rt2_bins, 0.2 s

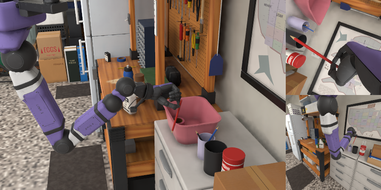R 438 363 1272, 91 8 -40, -8 100 0, 0, tips 17 39 104, 20 53 103, 7 32 70, -8 29 64, -17 31 57. Base. Camera 905 -620 1857, -49 75 -44, 84 54 -3

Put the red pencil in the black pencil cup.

0 140 141 122 128 128 137 254 128 128 128 128 128 128 128 128 128 128 128 128 128 128 128 128 128 128
